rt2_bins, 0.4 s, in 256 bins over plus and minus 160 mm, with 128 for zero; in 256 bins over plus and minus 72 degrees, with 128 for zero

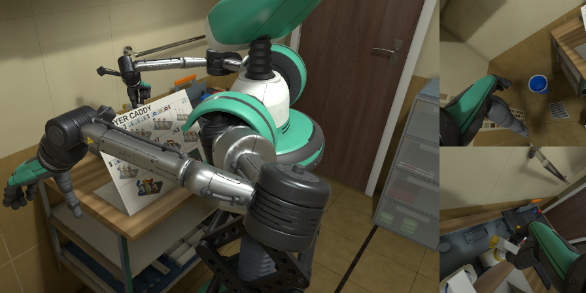R 564 -283 180, -1 -1 -100, 22 -98 0, 15, tips 15 32 124, 23 60 125, 6 62 125, -10 43 56, -22 42 51. L 301 438 335, -1 0 -100, -100 0 1, 96, tips 15 12 123, 21 -106 124, 4 -106 125, -12 -107 122, -28 -104 102. Base. Camera -162 834 797, 27 -81 -52, -94 -34 4

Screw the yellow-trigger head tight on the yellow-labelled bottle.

0 128 128 142 128 128 144 205 126 111 134 128 138 131 128 137 131 128 128 128 128 128 128 128 128 128 128 128 128 0 128 128 128 128 128 128 128 128 128 128 128 128 128 128 128 128 128 128
